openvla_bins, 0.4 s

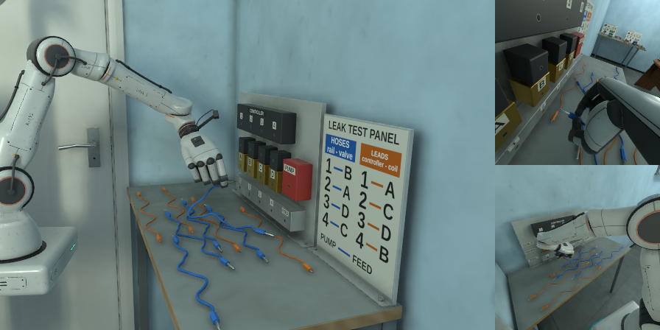R -84 72 1358, 29 90 31, 36 20 -91, 0, tips 25 52 153, 27 78 156, 9 64 89, -14 61 80, -31 60 72. Base. Camera 436, 2 -98 -21

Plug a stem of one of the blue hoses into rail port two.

151 153 142 128 125 129 0 128 128 128 128 128 128 128 128 128 128 128 128 128 128 128 128 128 128
